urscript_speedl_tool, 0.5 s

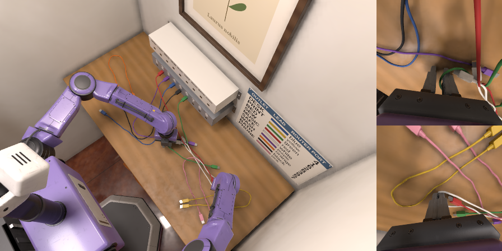R 156 1180 224, 3 99 10, -95 0 32, 4. L -85 1201 434, -2 100 -9, 99 1 -12, 18. Base. Camera 1220, 1 91 40, 100 -1 0

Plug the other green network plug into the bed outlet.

speedl(in_tool([0.001, -0.002, -0.003, -0.01, 0.00, -0.06]), a=5) # right
rq_move(255) # right
speedl(in_tool([0.000, -0.001, -0.018, 0.00, -0.02, -0.04]), a=5) # left
rq_move(211) # left
set_base([0.000, 0.000, 0.000])
